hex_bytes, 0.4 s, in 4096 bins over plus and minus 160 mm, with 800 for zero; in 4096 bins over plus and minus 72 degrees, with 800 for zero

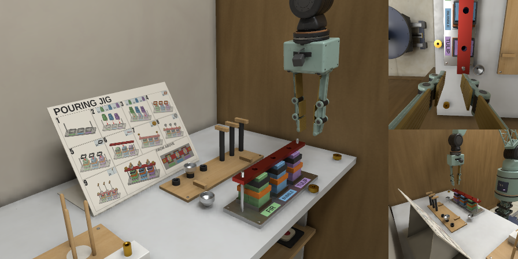R 325 290 854, 8 100 5, -63 2 77, 38. Camera 456, -1 32 95, 100 3 0

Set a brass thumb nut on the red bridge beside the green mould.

2D37D3A3681475D8A0C8D
